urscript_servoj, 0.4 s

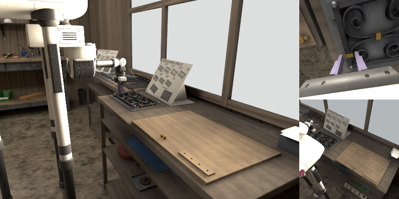R joints -91 85 90 78 96 90 11, 608 472 32, -2 0 -100, 2 -100 0, 35. Torso joints 617. Base. Camera 34 -1001 434, 47 84 -28, 87 -49 1
servoj([-1.5880, 1.4762, 1.5653, 1.3696, 1.6731, 1.5759, 0.2004])
rq_move(174)
set_torso([0.617])
set_base([0.000, 0.000, 0.0000])

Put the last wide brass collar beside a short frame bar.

servoj([-1.5884, 1.4806, 1.5621, 1.3710, 1.6695, 1.5800, 0.1998])
rq_move(181)
set_base([0.000, 0.000, 0.0001])
